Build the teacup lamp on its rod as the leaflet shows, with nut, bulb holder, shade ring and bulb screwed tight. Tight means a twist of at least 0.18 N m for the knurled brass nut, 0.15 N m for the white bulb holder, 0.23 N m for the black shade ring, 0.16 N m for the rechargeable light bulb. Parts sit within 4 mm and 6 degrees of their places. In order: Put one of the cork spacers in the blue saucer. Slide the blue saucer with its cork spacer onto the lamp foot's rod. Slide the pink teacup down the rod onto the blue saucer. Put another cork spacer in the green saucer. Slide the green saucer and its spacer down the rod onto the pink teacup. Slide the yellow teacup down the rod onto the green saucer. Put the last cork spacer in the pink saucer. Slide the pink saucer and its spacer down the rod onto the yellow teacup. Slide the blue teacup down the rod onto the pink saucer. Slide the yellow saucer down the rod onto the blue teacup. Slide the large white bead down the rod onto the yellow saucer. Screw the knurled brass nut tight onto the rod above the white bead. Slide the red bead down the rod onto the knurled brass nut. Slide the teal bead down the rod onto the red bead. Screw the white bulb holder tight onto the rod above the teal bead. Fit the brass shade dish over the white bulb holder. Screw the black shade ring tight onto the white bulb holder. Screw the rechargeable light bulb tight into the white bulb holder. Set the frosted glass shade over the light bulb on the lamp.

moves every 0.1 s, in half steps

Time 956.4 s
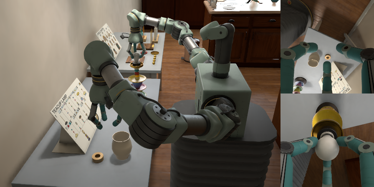C528 R485646653500600500579500562040t500472646i524514646m476514645e551604635 L464628440500600500435500424041t500528646i525485646m475485646e503597387

R503494497501602501500i475486486
R503496497500628500500
R503496497500638500500
R503494497500638500500
R503494497500632500500
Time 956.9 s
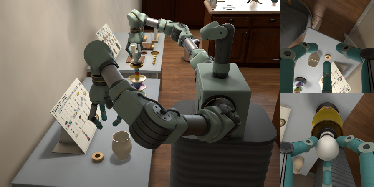C528 R485646653500600500598500480040t500472646i524514646m476514645e551607636 L464628440500600500435500424041t500528646i525485646m475485646e503597387

R503494497500620500500
R503494497501608499500
R503496497501594499500
R503494497501582499500
R503494497501570501500
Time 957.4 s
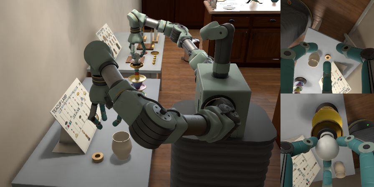C528 R485646653501600500555499417040t500472645i524514646m476514645e550609636 L464628440500600500435500424041t500528646i525485646m475485646e503597387

R503494497500560500500
R503494497500552500500
R503494497500546500500
R503494497500542500500
R503494497500542500500
